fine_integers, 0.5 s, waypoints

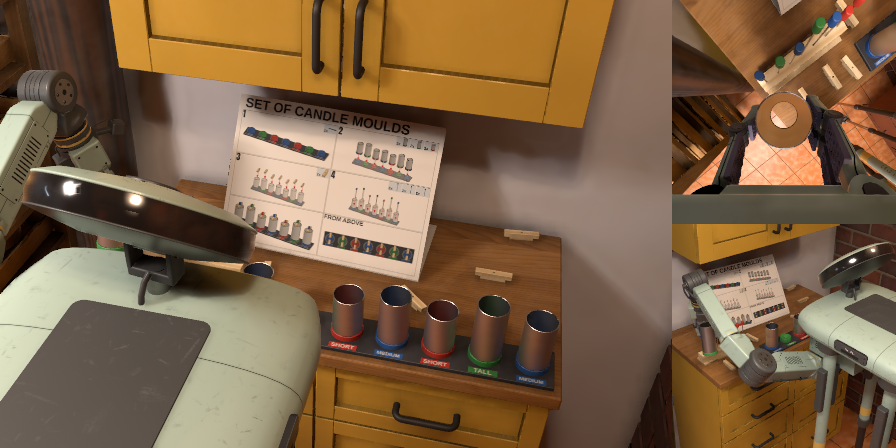R 574 291 180, 17 -23 -96, -63 -77 7, 53. Camera -478 -339 1017, 78 16 -60, 22 -97 3
57422,29124,17956,27945,-9818,3582,5313

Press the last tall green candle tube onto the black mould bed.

48589,11781,18361,25714,-12380,2740,4054
